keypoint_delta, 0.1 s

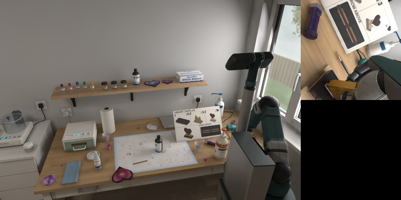R 674 1046 1358, 33 94 11, -30 0 95, 12, tips 16 33 124, 22 60 125, 4 60 125. Base. Camera 1121, -1 45 89, 100 2 0

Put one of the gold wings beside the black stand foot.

R501502501494500510501500488t502519493i499487495m500493497 B500500500
